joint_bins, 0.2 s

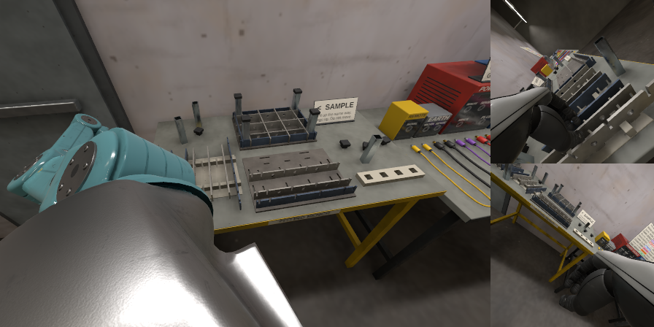R joints 106 72 -110 100 117 -51 -43, 462 -317 225, 0 1 -100, 50 87 1, 13, tips 15 33 124, 21 61 125, 5 60 125. L joints -49 43 74 50 108 -90 -102, 28 686 84, 15 -4 -99, -94 29 -16, 11, tips 15 -34 124, 21 -60 125, 4 -60 126. Torso joints 396. Base. Head 62 44. Camera 80 73 607, 34 63 -70, 88 -48 0

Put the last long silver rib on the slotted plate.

128 128 128 128 128 128 128 34 128 128 128 128 128 128 128 128 128 133 132 123 114 126 127 119 31 128 128 128 128 128 128 128 128 128 128 128 128 128 128 128
